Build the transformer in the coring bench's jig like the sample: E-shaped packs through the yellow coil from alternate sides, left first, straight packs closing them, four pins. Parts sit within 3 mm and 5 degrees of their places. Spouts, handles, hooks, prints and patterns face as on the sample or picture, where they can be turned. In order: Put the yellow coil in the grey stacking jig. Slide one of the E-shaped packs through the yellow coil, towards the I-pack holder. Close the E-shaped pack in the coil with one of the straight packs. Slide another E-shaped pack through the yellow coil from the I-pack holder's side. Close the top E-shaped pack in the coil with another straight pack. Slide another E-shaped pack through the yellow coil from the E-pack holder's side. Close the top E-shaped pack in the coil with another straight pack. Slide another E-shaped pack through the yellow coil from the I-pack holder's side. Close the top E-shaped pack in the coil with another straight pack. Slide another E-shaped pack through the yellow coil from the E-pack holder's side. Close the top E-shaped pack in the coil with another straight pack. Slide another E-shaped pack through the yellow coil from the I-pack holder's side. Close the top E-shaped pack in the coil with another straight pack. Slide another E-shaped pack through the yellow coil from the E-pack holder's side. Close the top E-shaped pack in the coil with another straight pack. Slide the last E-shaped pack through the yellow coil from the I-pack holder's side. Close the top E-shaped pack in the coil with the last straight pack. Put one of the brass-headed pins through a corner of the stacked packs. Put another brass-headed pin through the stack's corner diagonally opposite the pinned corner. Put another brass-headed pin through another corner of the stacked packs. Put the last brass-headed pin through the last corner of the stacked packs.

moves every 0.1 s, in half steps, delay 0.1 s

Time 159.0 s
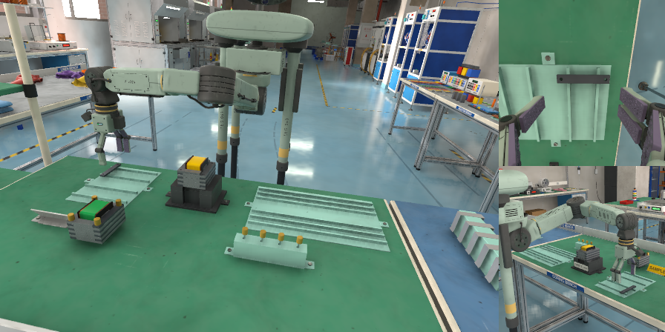C525 R395602471501600500518500598104e480535443

R491516501
hold
R500502500
hold
hold
hold
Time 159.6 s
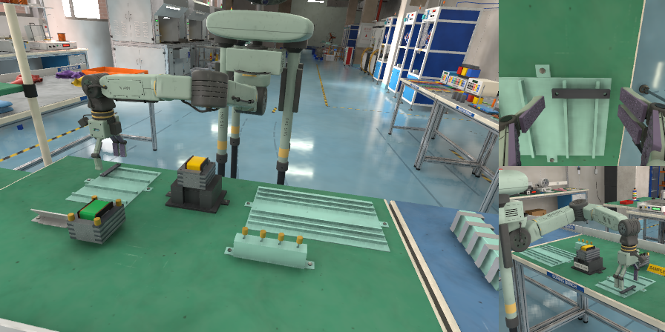C525 R393605472500600500518500598104e479537443

R500512500
R502526499
R502532499
R499528498
R499518498
R500508500
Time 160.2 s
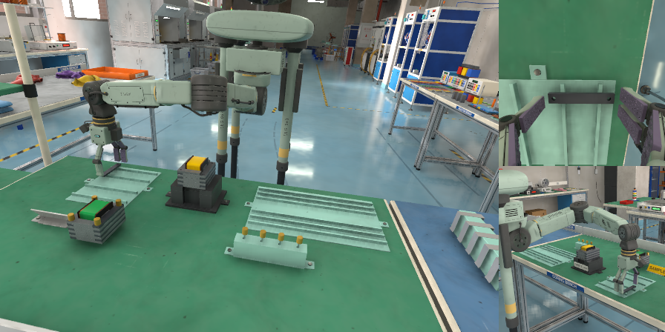C525 R393611472500600500518500598104e478540443

R500502500
hold
hold
hold
R500500500500500500482
hold
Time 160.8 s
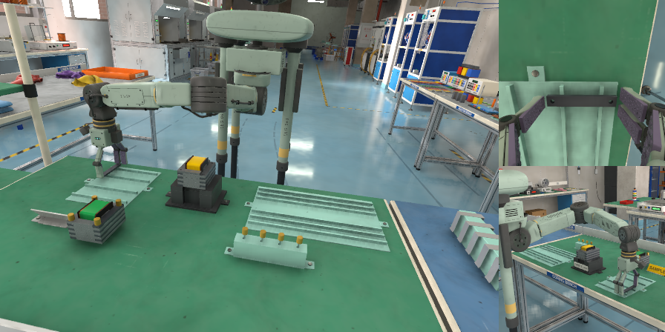C525 R393611472500600500518500598103e478540443

hold
hold
hold
hold
hold
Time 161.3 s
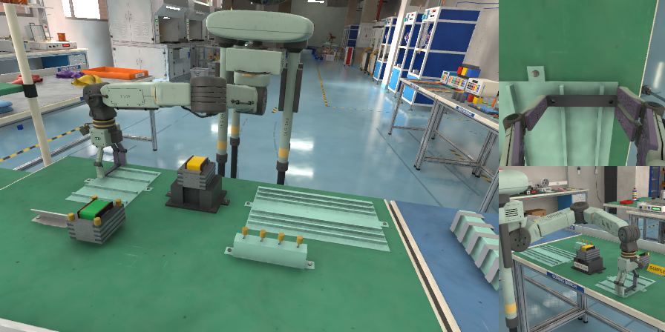C525 R393611472500600500518500598096e478540443

hold
hold
hold
R500486500
R504470499
R517452493
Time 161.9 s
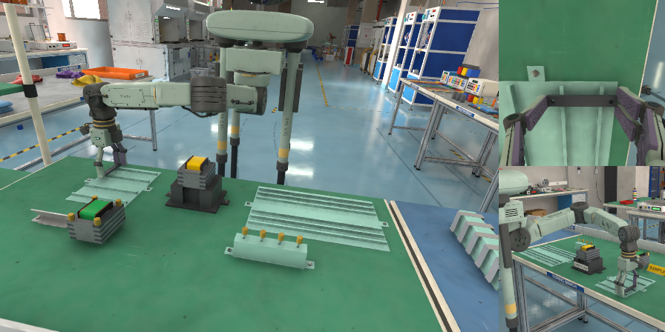C525 R393610472500600500518500598096e479539443

R536442482
R562444470
R587452460
R598458455
R598458455
